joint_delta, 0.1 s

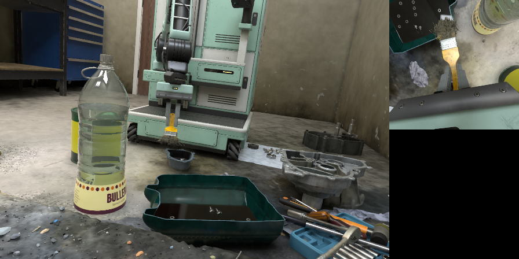R joints -25 39 -2 117 1 14 4, 663 66 216, 16 5 -99, 30 -95 0, 15. Torso joints 40. Camera 1475 327 390, -95 -22 -22, -24 96 11

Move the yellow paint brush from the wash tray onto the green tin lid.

R554456508600489424471485
